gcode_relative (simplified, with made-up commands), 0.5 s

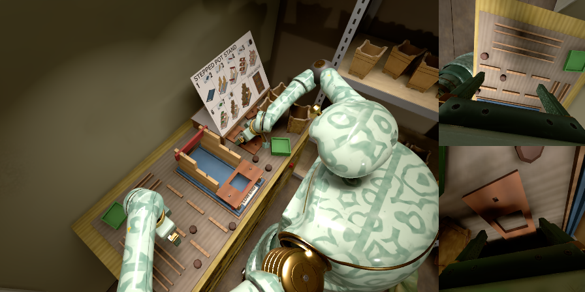R 479 -225 857, 43 -12 -90, 19 98 -4, 110. L 424 332 1005, 0 0 -100, 100 0 0, 110. Base. Camera 148 371 1739, 37 -44 -82, -79 -61 -3

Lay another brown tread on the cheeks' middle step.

T1 G91 G1 X-11.9 Y-5.4 Z5.1 A6.2 B21.8 C10.3 S110.0
